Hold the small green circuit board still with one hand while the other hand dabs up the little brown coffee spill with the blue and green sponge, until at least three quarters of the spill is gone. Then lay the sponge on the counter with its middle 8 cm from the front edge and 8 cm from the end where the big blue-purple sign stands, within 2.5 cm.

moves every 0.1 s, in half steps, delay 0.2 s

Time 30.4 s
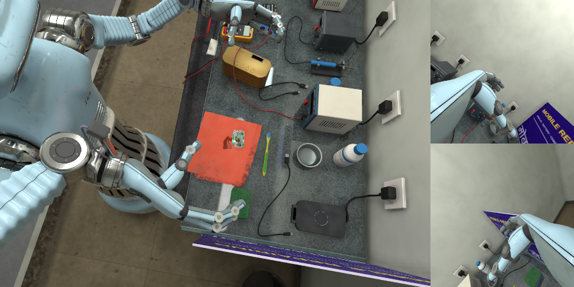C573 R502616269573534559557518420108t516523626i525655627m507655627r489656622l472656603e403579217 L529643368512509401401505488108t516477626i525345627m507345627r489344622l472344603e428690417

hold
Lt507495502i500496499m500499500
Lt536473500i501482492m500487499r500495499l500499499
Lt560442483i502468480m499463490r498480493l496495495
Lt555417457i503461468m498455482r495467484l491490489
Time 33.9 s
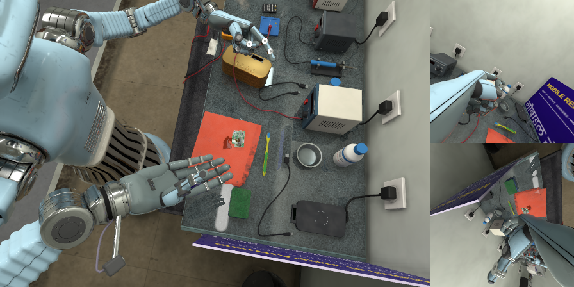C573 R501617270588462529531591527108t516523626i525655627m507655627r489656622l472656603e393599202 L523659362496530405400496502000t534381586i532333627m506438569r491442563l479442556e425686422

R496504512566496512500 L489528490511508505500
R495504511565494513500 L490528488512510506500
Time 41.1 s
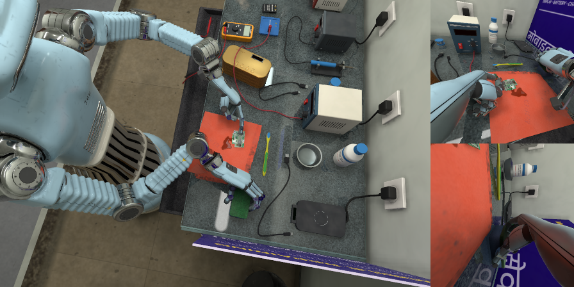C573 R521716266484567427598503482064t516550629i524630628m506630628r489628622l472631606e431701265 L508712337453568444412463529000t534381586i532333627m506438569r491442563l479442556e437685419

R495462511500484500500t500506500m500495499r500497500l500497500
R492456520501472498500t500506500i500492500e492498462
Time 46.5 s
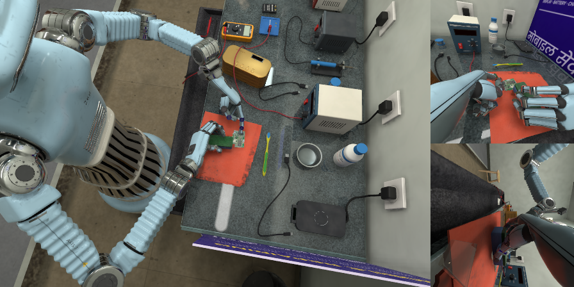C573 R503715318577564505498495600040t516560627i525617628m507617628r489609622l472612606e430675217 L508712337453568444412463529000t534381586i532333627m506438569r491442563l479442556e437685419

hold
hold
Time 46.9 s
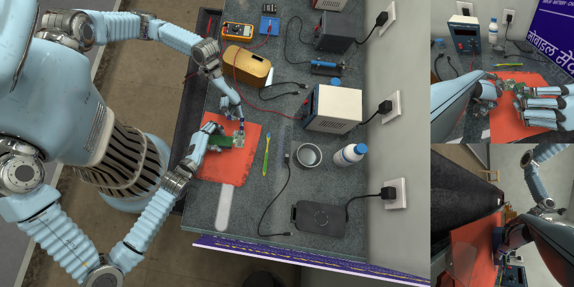C573 R503716318577564505498495600040t515560627i525617628m507617628r489609622l472612606e430675217 L508712337453568444412463529000t534381586i532333627m506438569r491442563l479442556e437685419

R498492495
R497474485
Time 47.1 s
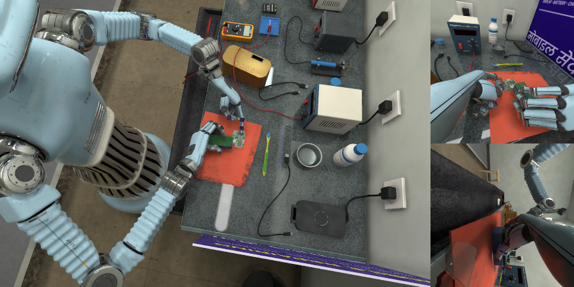C573 R503716318577564505498495600040t515560627i525617628m507617628r489609622l472612606e430675217 L508712337453568444412463529000t534381586i532333627m506438569r491442563l479442556e437685419

R496462460
R491468435
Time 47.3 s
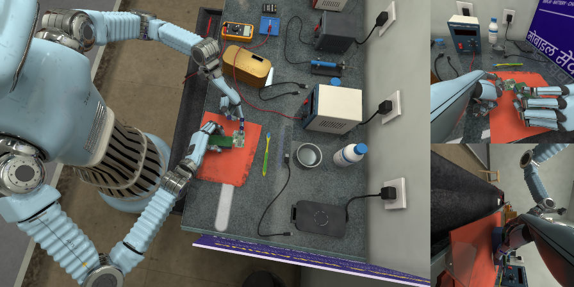C573 R503715317576565505498495600041t516560627i525618628m507617628r489609622l472612606e430675217 L508712337453568444412463529000t534381586i532333627m506438569r491442563l479442556e437685419

R492480433 Li496500501
R495488448 L498506504
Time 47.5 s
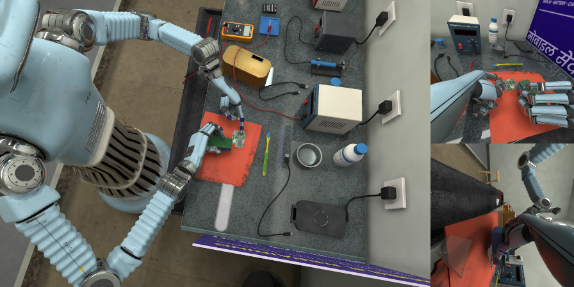C573 R502711313576565505498495600041t516560627i525618628m507617628r489609622l472612606e429670213 L508712337453568444412463529000t534381586i532333627m506438569r491442563l479442556e437685419

R499496472
R500500491
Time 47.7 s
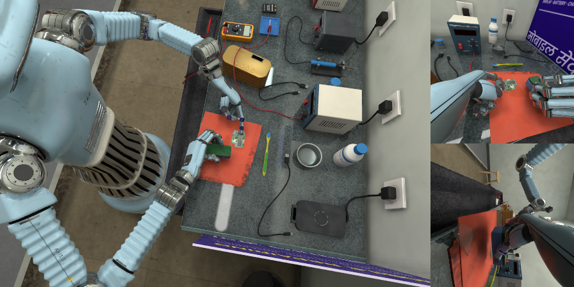C573 R501708306576565505498495600041t516560627i525618628m507617628r489609622l472612606e428661207 L508712337453568444412463529000t534381586i532333627m506438569r491442563l479442556e437685419

Li497499499
hold
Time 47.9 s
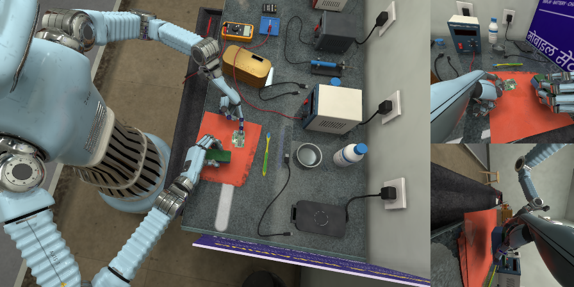C573 R501708302576565505498495600041t516560627i525618628m507617628r489609622l472612606e427657205 L508712337453568444412463529000t534381586i532333628m506438569r491442563l479442556e437685419

hold
Li497500500
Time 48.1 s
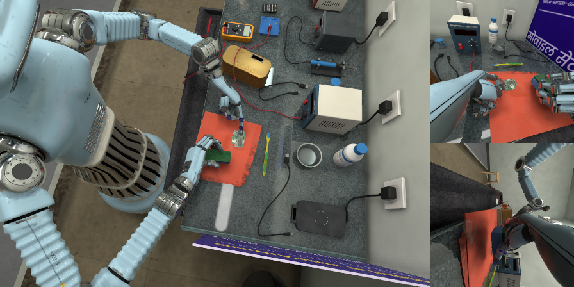C573 R501708302576565505498495600041t516560627i525618628m507617628r489609622l472612606e427656205 L508712337453568444412463529000t534381586i532333627m506438569r491442563l479442556e437685419

R500500500
hold
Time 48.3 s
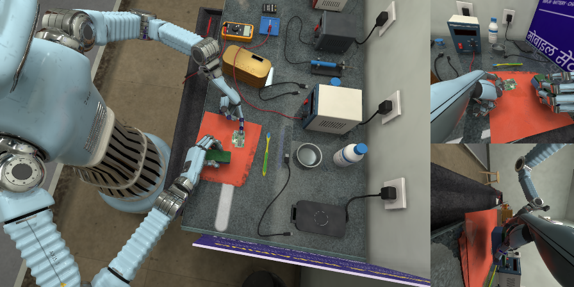C573 R501708302576565505498495600041t516560627i525618628m507617628r489609622l472612606e427656205 L507712337453568444412463529000t534381586i532333627m506438569r491442563l479442556e437685419

Li496500500
hold
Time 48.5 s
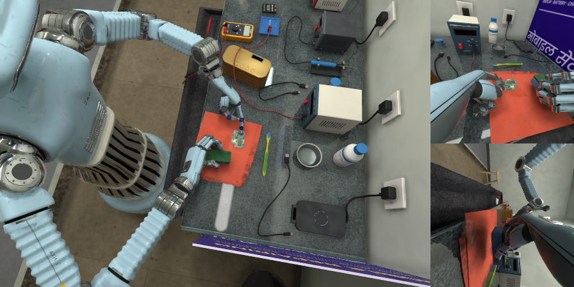C573 R501708302576565505498495600041t516560627i525618628m507617628r489609622l472612606e427656205 L507712337453568444412463529000t534381586i532333627m506438569r491442563l479442556e437685419

hold
R499500497 L499506502i496501500
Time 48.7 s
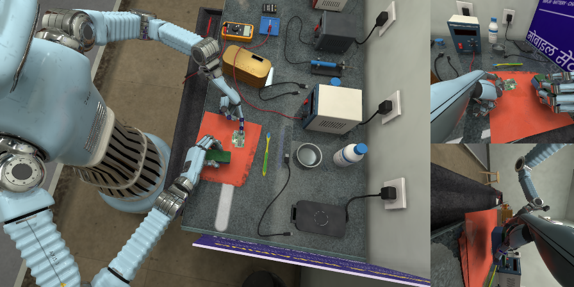C573 R501708302576565505498495600041t516560627i525618628m507617628r489609622l472612606e427656205 L507712337453568444412463529000t534381586i532333627m506438569r491442563l479442556e437685419

R498500483 L499498502
R495500466500502500500 L499490502
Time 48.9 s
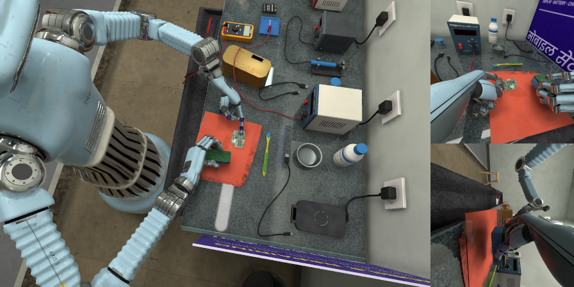C573 R501708302576565505498495600041t516560627i525618628m507617628r489609622l472612606e427656205 L508712337453568444412463529000t534381586i532333627m506438569r491442563l479442556e437685419

R491502444 L498478504
R488502424500504500500 L498466504i500500501
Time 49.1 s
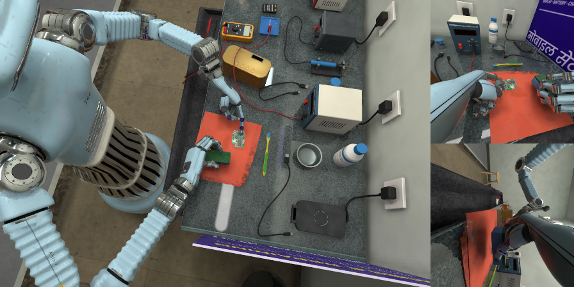C573 R501708301576565505498495600041t516560627i525618628m507617628r489609622l472612606e427654204 L507712337452568444412462529000t534381586i531333627m506438569r491442563l479442556e437685419

R489502409500506500500 L497460510i503500500
R486504405500504500500 L495458518
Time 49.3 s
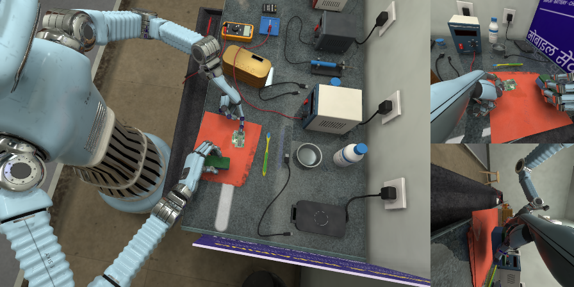C573 R499708295576565504499495600041t516560627i525618628m507617628r489609622l472612606e427646202 L507710337452568444412461529000t534381586i528334627m506438569r491442563l479442556e438684420

R485502402500504500500 L493458528i503500500
R483504406499504502500 L491460536
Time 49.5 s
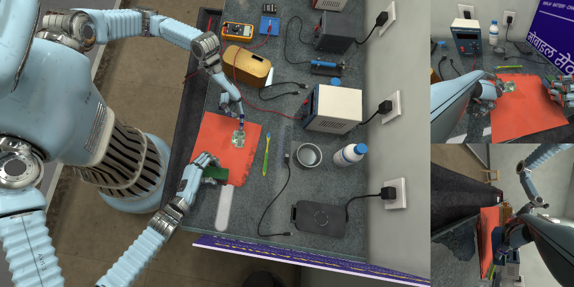C573 R498708285576565503501495600041t516560627i525618628m507617628r489609622l472612606e427635200 L507706338452568444412461528000t534381586i529333627m506438569r491442563l479442556e439682421

R485512416499504502500 L488462541
R490522432499504502500 L488466541
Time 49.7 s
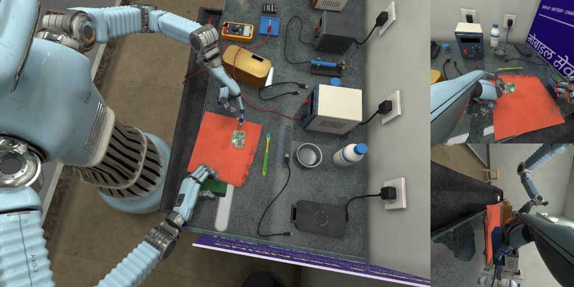C573 R497708275577564502502494600041t516560627i525618628m507617628r489609622l472612606e424628199 L506701341452568444412461528000t534381586i531334627m506438569r491442563l479442556e439679423

R494530459e500508500 L492470534
R498534486e510518503 L493474528
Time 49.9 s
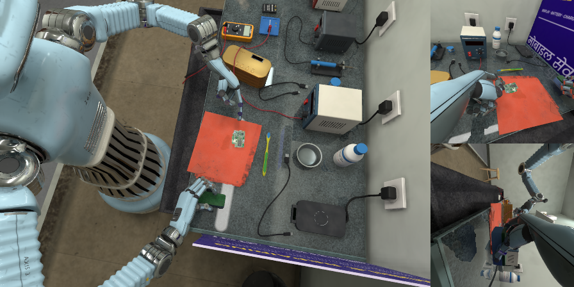C573 R495709265576565501503494600041t516560627i525618628m507617628r489609622l472612606e421625198 L505697346452568444412461528000t534381586i532333627m506438569r491442563l479442556e437676426

R499530497e514516503 L493480521
R500520500 L494488515
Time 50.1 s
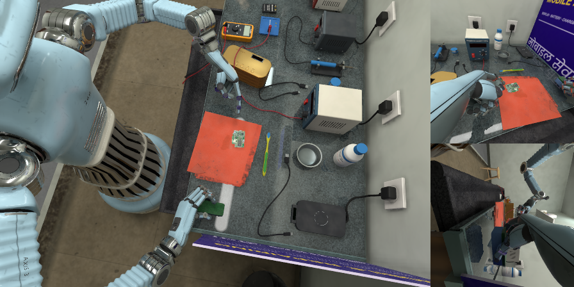C573 R494712260576565501504494600041t516560627i525618628m507617628r489609622l472612606e420626198 L504694349452568444412461528000t534381586i532333627m506438569r491442563l479442556e435674429

L498494508
hold
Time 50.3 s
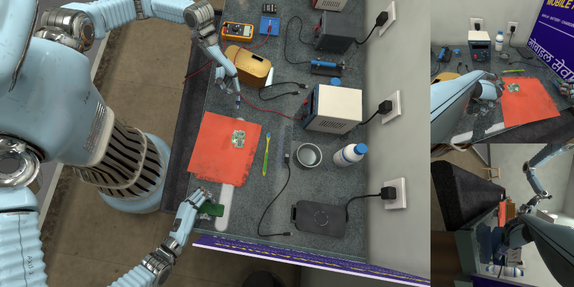C573 R494716260576565501504494600041t516560627i525618628m507617628r489609622l472612606e422628199 L503691352452568444412461528000t534381586i532333627m506438569r491442563l479442556e434673430

hold
hold
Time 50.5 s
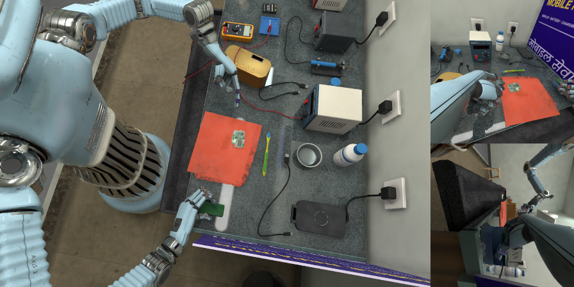C573 R494717260576565500504494600040t516560627i525618628m507617628r489609622l472612606e422628199 L503690353452568444412461528000t534381586i532333627m506438569r491442563l479442556e434672431

Rt500502500i500498500m500498500
Rt501500500i500501500m500499500
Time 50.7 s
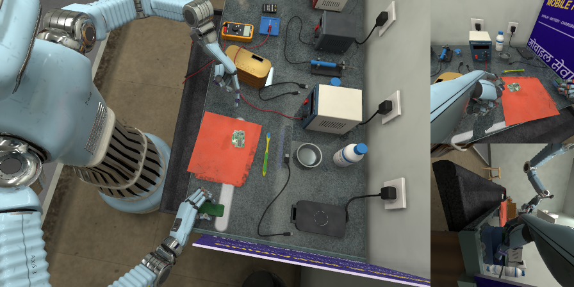C573 R494717260576565500504494600040t516560627i525618628m507617628r489609622l472612606e422628199 L503690353452568444413461528000t534381586i532333627m506438569r491442563l479442556e434672431

Rt500498500i500502500m500502500r500502500l500502500
Rt500495501i500504500m500504500r500505500l500505500
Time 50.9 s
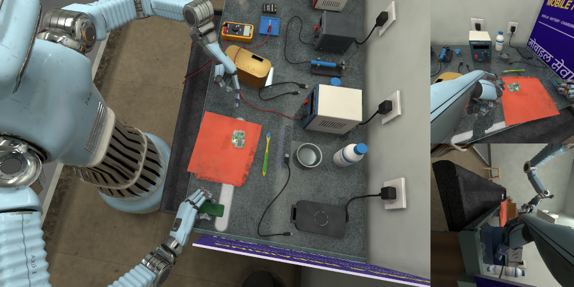C573 R494717260576565500504495600041t516560627i525618628m507617628r489609622l472612606e422628199 L503690353451568444413461528000t534381586i532333627m506438569r491442563l479442556e434672431

Rt500489501i500510500m500511500r500515501l500517500
R500502500t501481500i500524499m500525499r500526501l500530500
